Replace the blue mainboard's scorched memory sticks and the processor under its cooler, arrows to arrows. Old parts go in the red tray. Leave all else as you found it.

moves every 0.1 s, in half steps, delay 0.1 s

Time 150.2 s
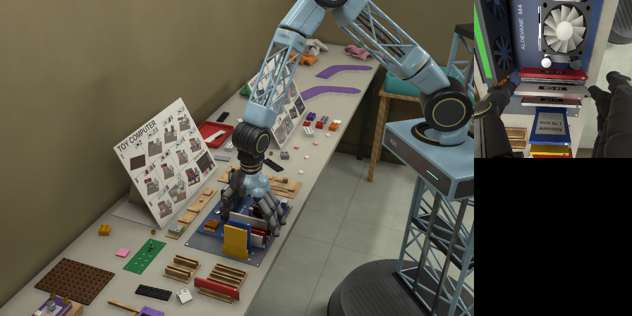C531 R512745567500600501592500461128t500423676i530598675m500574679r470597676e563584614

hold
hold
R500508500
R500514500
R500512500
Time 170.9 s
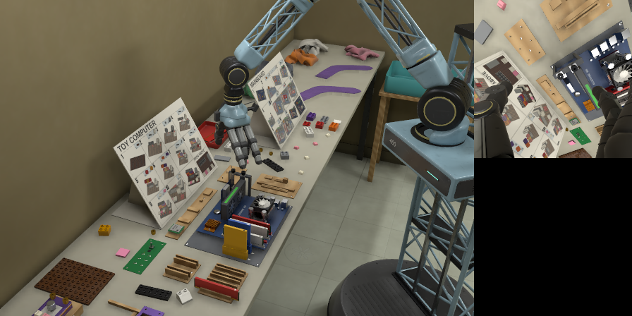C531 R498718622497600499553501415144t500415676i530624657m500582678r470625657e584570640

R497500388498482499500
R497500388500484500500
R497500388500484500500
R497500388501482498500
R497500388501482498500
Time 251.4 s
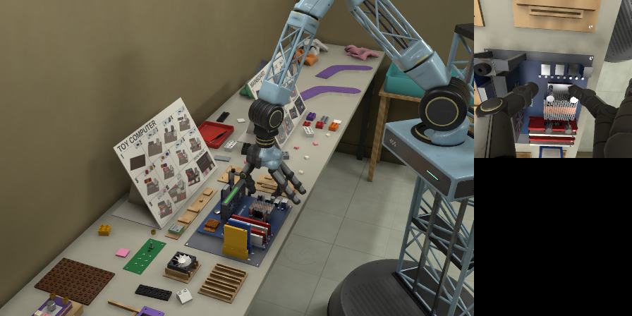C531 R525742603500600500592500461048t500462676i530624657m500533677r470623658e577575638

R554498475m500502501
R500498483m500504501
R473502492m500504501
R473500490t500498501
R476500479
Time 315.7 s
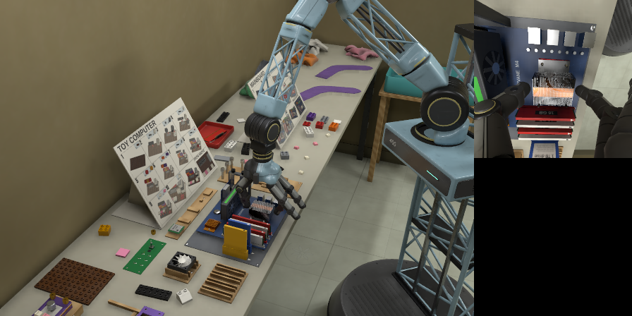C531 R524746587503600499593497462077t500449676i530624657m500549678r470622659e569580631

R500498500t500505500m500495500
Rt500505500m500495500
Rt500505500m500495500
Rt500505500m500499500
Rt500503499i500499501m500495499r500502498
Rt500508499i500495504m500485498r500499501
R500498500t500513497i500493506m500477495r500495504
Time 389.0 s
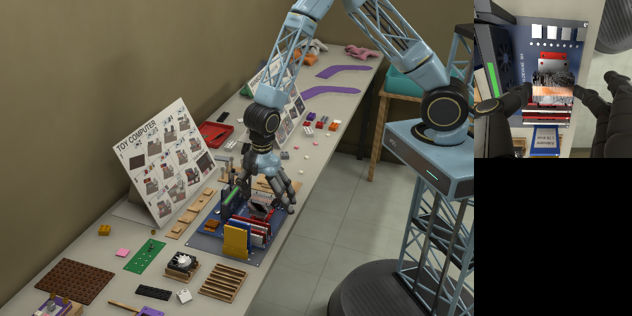C531 R523738585503600500592497461064t500455675i530595676m500542678r470606672e573576630

hold
hold
R504506508
R508514516500500497500
R508516513
R502512504
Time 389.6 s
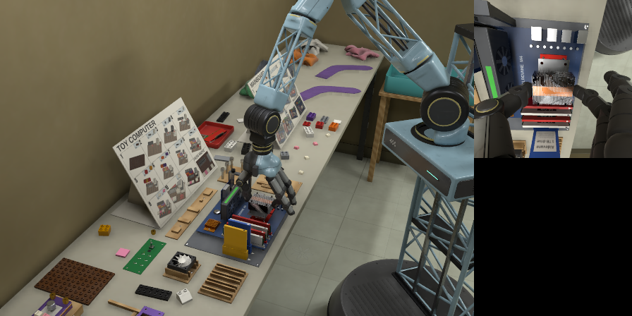C531 R524740587504600499592496462064t500455675i530595676m500542678r470606672e572577631

hold
hold
hold
hold
R500500500
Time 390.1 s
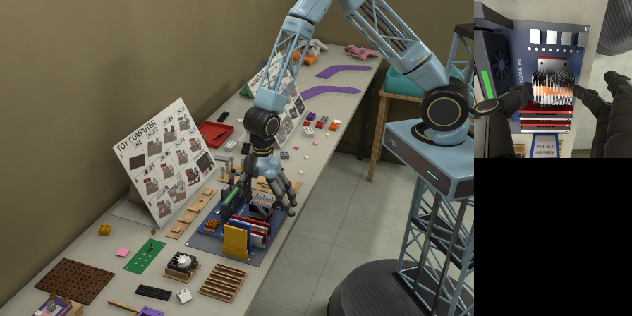C531 R524741587504600499592496461064t500455675i530595676m500542678r470606672e572577631

R500504500
R500508500
R500508500
R500508500
R500510500
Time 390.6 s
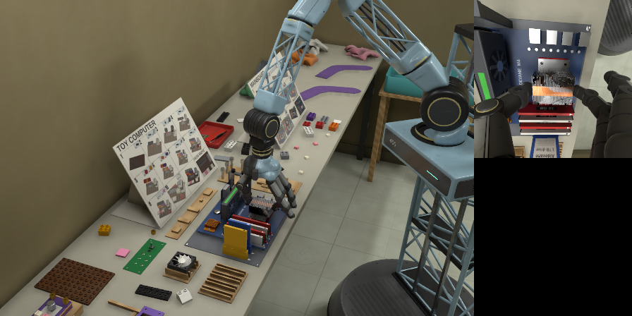C531 R524743587504600499592496461064t500455675i530595676m500542678r470606672e570579631

R501510498
R503510500
R502510501
hold
hold
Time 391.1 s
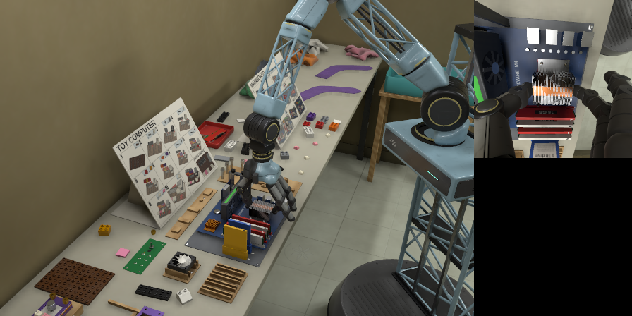C531 R524746587504600499592496461064t500455675i530595676m500543678r470606672e569580630

R500498500
hold
R500500500t500513498m500479496
Rt500506500m500491499
R500498500t500499500m500500501r500501500
Rm500501500
R500500500t500499500
Rm500500499r500500501
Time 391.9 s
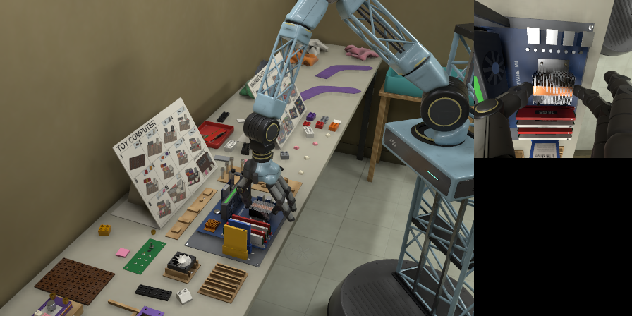C531 R524746587504600500592496461068t500454676i530595676m500544679r470606672e569580630

R500498500t500498500m500501500r500498502
R500484500t500494500i500507497m500506500r500503498
R500470500t500492500i500518490m500508500r500512492
R502464501t500495500i500520488m500505500r500510493
R500466500i500518488r500512491
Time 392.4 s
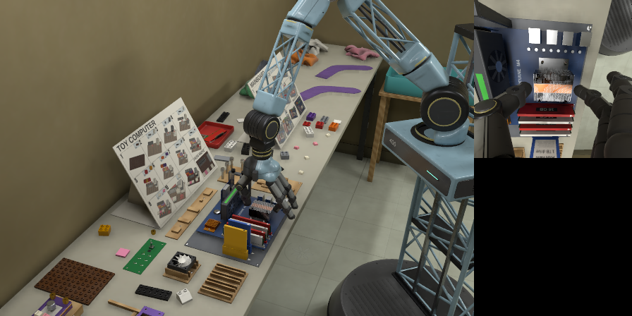C531 R524742587504600499592496461080t500448676i530607670m500551678r470612668e572577631

R500476500i500513491
Ri500508493r500509493
Ri500505496r500505496
Rr500505496
Rt500501500m500499500r500503497
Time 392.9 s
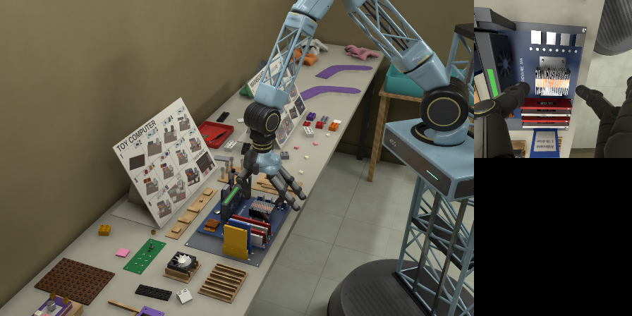C531 R524738587504600499592496461081t500447676i530624657m500551678r470622659e574575631

R496492515499506502500t500505500m500496500
R492482537499512502500t500508500m500492500
R487470563500518500500t500511500m500490500
R482462584502524501500t500512500m500489500
R482456594502528501500t500512500m500488500
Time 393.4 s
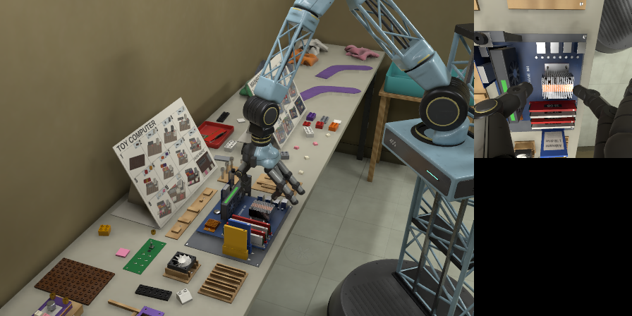C531 R522734595503600499589497454068t500454676i530625657m500545678r470624657e578573636

R482456597502528501500t500512500m500488500
R482460597500528500500t500512500m500488500
R481466598500530500500t500512500m500489500
R480486600502530501500t500503500m500495499r500499501
R481514598502530501500t500501500m500499500r500501500
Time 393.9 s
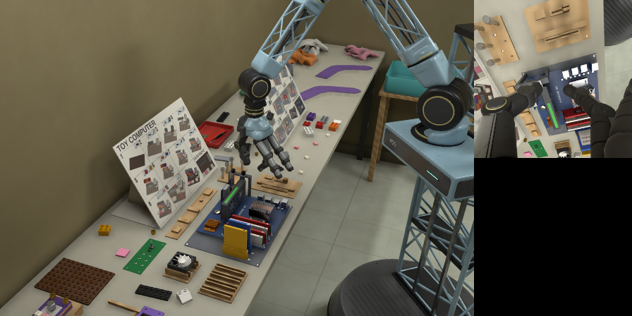C531 R517723624502600499571498430030t500472676i530625657m500525678r470624657e590568648

R480536596502530501500t500502500m500497500
R479544597502528501500t500504499m500494499r500499501
R482546594503526502500t500501500m500499500r500499500
R483548592503526502500t500501500m500499500
R483546585502526501500t500506498i500498502m500491497r500499500
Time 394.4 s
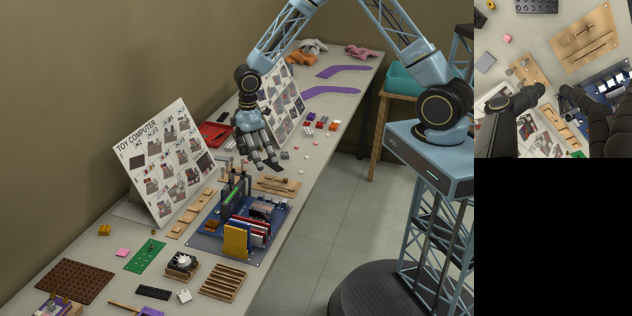C531 R511733650501600499550499414024t500474676i530625657m500522678r470622659e586577658

R485542576502524501500t500502500i500500499m500500501r500504497
R491532548502514501500m500502501r500503497
R498520516i500502498
R502510501i500505496r500505496
R500504497502500501500r500508493
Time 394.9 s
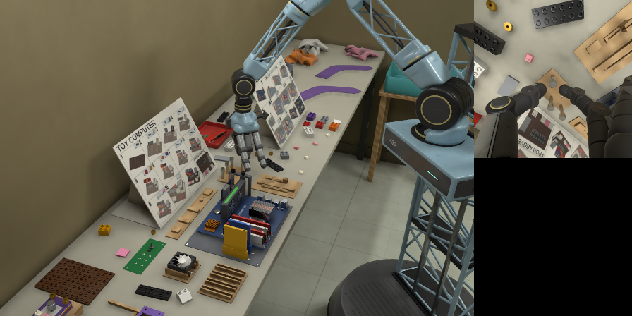C531 R509741663500600499538499407022t500476675i530621661m500521678r470618662e583584663

Ri500503497
Rr500503497
R500498500
hold
R500502500
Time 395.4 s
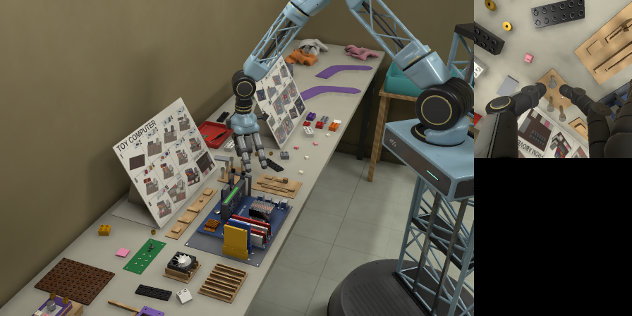C531 R509742663500600500538500407022t500476676i530625657m500521678r470624657e583584663

R500512500
R500520503
R500524503
R502520501
hold
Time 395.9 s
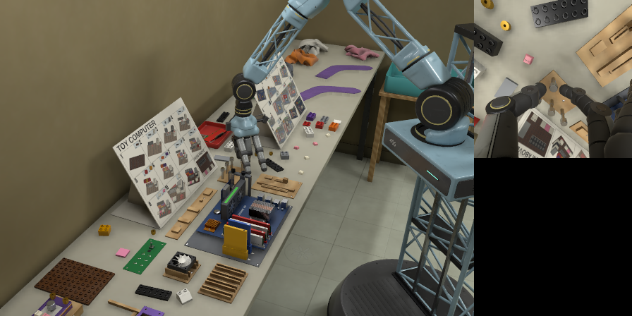C531 R509746664500600500538500407022t500476676i530625657m500521678r470624657e580586664

hold
hold
hold
Rt500502500m500497500
Rt500504500m500495500
R500500500t500504500m500495500
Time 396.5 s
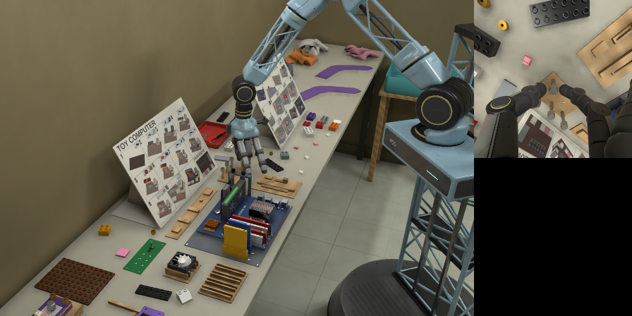C531 R509747664500600500538500407018t500478676i530625657m500519678r470624657e580587664

Rt500504500m500495500
Rt500504500m500495500
Rt500501500m500498499
Rt500503499i500497502m500494497r500498502
Rt500505498i500493506m500490496r500493506
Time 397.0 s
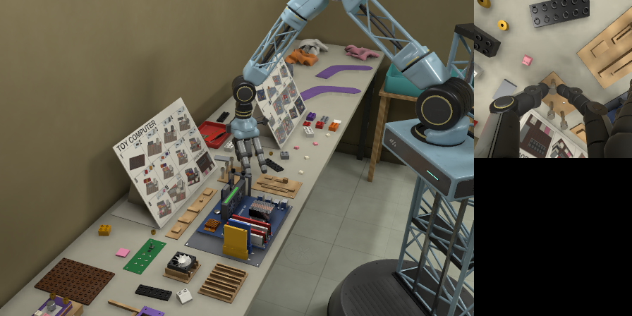C531 R509747664500600500538500407013t500480676i530625657m500516678r470624657e580587664

Rt500507497i500493506m500488495r500493506
R500498500i500492506r500492506
Ri500492506r500492506
Rt500507498i500492506r500492506
Ri500492505r500492505
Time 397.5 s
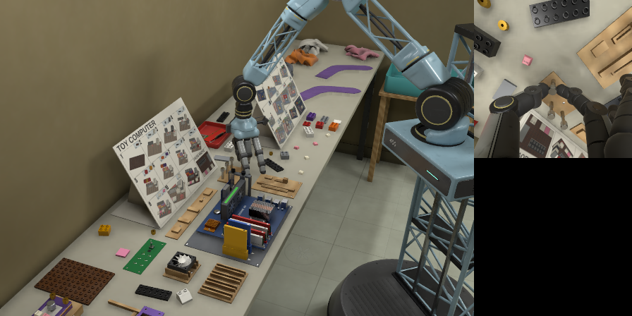C531 R509747664500600500538500407011t500481675i530613666m500515678r470613666e580587664

R500494500i500492505r500492505
R500486500i500492505r500492505
R500476500i500492505r500492505
R501466488501494498500i500492504
R503456457501482498500
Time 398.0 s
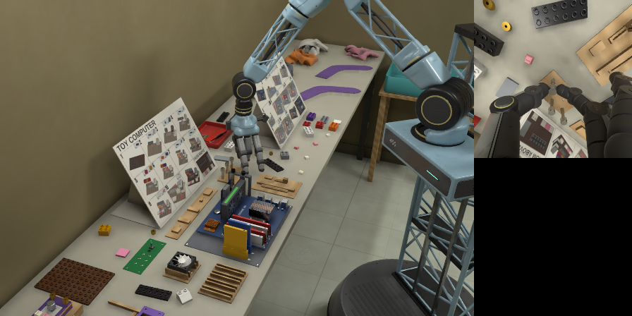C531 R509742663500600500539500408011t500481676i530600674m500515678r470600674e583584663

R504446428500470500500
R508442413500464500500i500497501e525462474
R507438410500460500500e526462472
R505438411500460500500
R506442406498460499500
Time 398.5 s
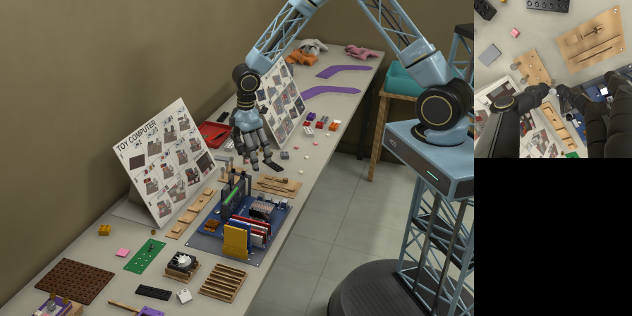C531 R511726641500600501567501426011t500481676i530595676m500515678r470599675e589573654

R506454402498458499500
R508468396498454499500
R506484389498452499500
R506496389498452499500
R508502390498452499500
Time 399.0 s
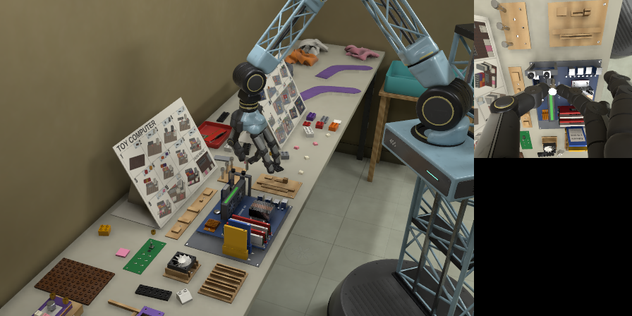C531 R512719612500600500592500461011t500481676i530595676m500515678r470599675e588569645

R508500390500452500500
R509500389499452502500
R508510393497456500500
R507534410498462499500
R504560435498472499500
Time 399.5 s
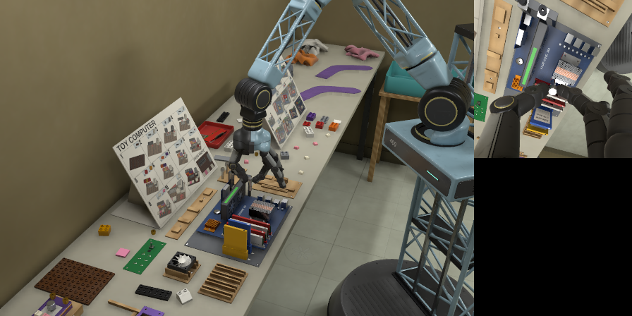C531 R514722584500600500600500503011t500481676i530595676m500515678r470599675e579573637

R503578467500486500500
R502574491499496502500
R500548500
R500522503
hold
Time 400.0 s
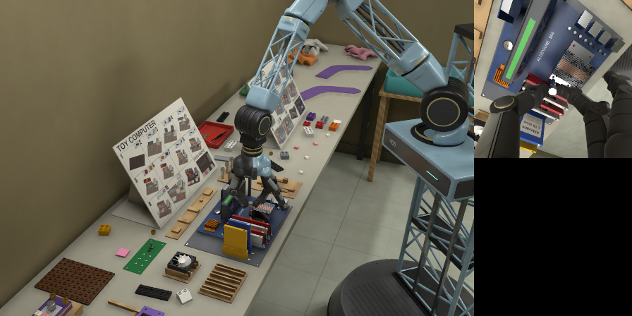C531 R514737580500600500600500509011t500481676i530595676m500515678r470599675e569581633

hold
R500500500
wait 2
R503504500500500503500
R504510498499500504500
R501512498
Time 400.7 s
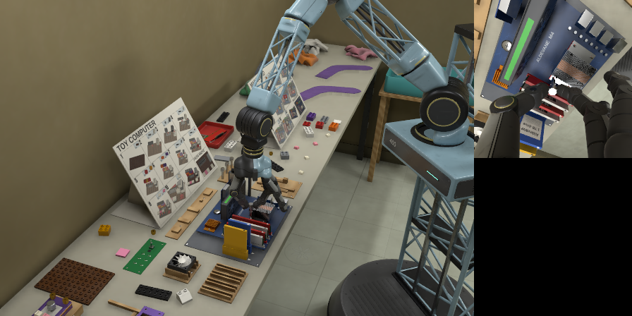C531 R515738580499600500600501509011t500481676i530595676m500515678r470599675e569581633

R499510502
R500510500
R501512498
R500510500
hold
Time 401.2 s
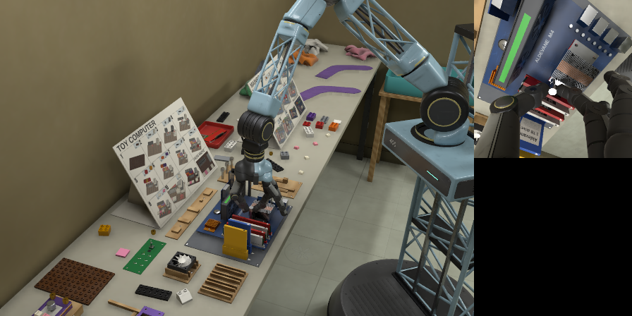C531 R515742580498600499600502509011t500481676i530595676m500515678r470599675e568582632

R501498498
hold
R500500500
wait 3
R500500500500526500500
R501502498500552500500
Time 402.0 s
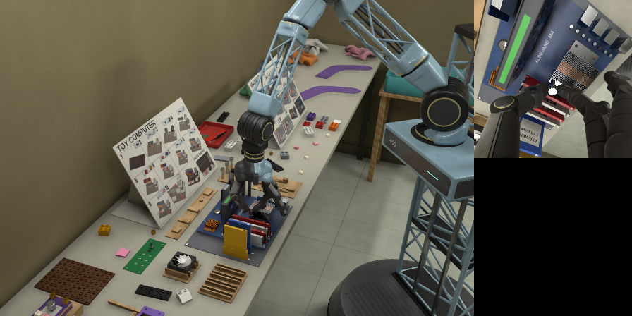C531 R515742580498600499600502507011t500481676i530595676m500515678r470599675e568582632

R501502498502562501500
R500502500502562501500
R500502500500562500500
R498502499500562500500
R498500499500562500500
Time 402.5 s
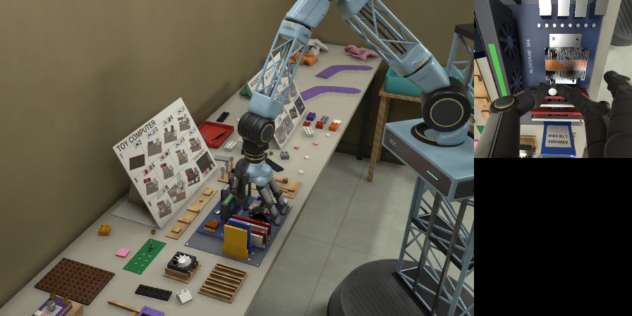C531 R515742580497600501587503451011t500481676i530595676m500515678r470599675e569578622

R498500499500558500500
R498502499500536500500
hold
hold
R500500500500500500500t500505498m500492498
